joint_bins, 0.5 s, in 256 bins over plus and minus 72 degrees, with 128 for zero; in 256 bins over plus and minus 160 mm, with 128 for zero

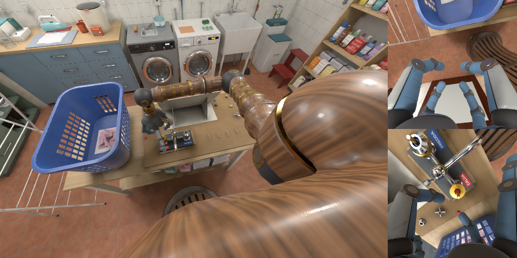R joints 33 71 -97 112 70 -92 -2, 563 -36 962, -2 -2 -100, 14 99 -2, 54, tips 0 -37 167, 143 0 160, 0 36 166, -146 0 157. L joints 102 100 -66 132 114 -100 144, 386 480 1306, 0 0 -100, 34 -94 0, 60, tips 0 40 178, 40 0 178, 0 -40 179, -40 0 178. Torso joints 427. Base. Head -28 58. Camera 97 -29 1657, 46 -25 -85, -47 -88 0

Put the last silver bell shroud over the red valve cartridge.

108 123 139 85 126 134 150 70 128 128 128 129 128 127 128 128 128 128 128 128 128 128 128 128 128 128 128 78 128 128 128 128 128 128 128 128 128 128 128 128 129 128 128 128 128 128
